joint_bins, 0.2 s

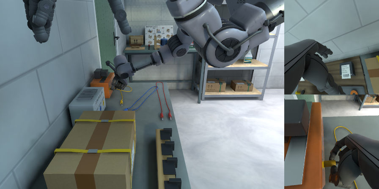R joints 5 33 62 3 -67 146, 389 -667 36, 50 -15 -85, -71 -64 -31, 2, tips 9 34 107, 22 57 109, 5 45 63, -12 43 56, -28 40 51. L joints 51 -20 97 -21 -110 -2, 603 156 473, 0 0 -100, -100 0 0, 96, tips 15 12 123, 26 -105 124, 5 -106 125, -16 -106 122, -40 -102 103. Torso joints 583. Base. Camera 640 465 498, -34 -85 -40, -93 38 -2

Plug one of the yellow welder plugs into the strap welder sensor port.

128 128 128 128 128 128 8 128 126 128 128 129 128 128 128 128 128 128 128 128 128 128 128 128 128 128 128 128 255 128 128 128 128 128 128 128 128 128 128 128 128 128 128 128 128 128 128 128
